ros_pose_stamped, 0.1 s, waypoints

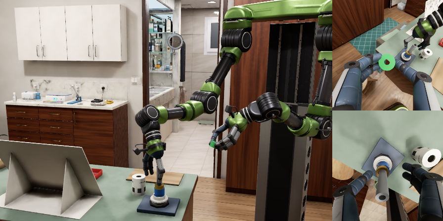R 679 -270 930, -3 -6 -100, -39 -92 7, 65, tips 0 -42 145, 12 40 146, -12 41 147. L 594 -49 1082, 70 -35 -62, -45 -89 0, 24, tips 0 21 145, 12 -20 146, -12 -20 146. Base. Camera 1543 442 1399, -78 -59 -18, -60 80 1
right_pose: {position: {x: 0.6793, y: -0.2696, z: 0.9305}, orientation: {x: 0.979, y: -0.202, z: -0.010, w: 0.034}}
right_gripper: {position: 0.0654}
right_thumb: {thumb_x: 0.0000, thumb_y: -0.0421, thumb_z: 0.1454}
right_index: {index_x: 0.0115, index_y: 0.0401, index_z: 0.1462}
right_middle: {middle_x: -0.0115, middle_y: 0.0406, middle_z: 0.1467}
left_pose: {position: {x: 0.5939, y: -0.0495, z: 1.0816}, orientation: {x: 0.875, y: -0.207, z: 0.426, w: 0.101}}
left_gripper: {position: 0.0236}
left_thumb: {thumb_x: 0.0000, thumb_y: 0.0207, thumb_z: 0.1446}
left_index: {index_x: 0.0115, index_y: -0.0200, index_z: 0.1460}
left_middle: {middle_x: -0.0115, middle_y: -0.0200, middle_z: 0.1458}
base: {forward: 0.0000, left: 0.0000, turn_left: 0.000}

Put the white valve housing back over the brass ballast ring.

right_pose: {position: {x: 0.6900, y: -0.3139, z: 0.9323}, orientation: {x: 0.980, y: -0.196, z: -0.007, w: 0.026}}
right_gripper: {position: 0.0687}
right_thumb: {thumb_x: 0.0000, thumb_y: -0.0441, thumb_z: 0.1454}
right_index: {index_x: 0.0115, index_y: 0.0428, index_z: 0.1461}
right_middle: {middle_x: -0.0115, middle_y: 0.0432, middle_z: 0.1465}
left_pose: {position: {x: 0.5947, y: -0.0496, z: 1.0813}, orientation: {x: 0.879, y: -0.207, z: 0.419, w: 0.097}}
left_gripper: {position: 0.0090}
left_thumb: {thumb_x: 0.0000, thumb_y: -0.0059, thumb_z: 0.1320}
left_index: {index_x: 0.0115, index_y: 0.0027, index_z: 0.1370}
left_middle: {middle_x: -0.0115, middle_y: 0.0023, middle_z: 0.1366}
base: {forward: -0.0002, left: -0.0002, turn_left: 0.000}
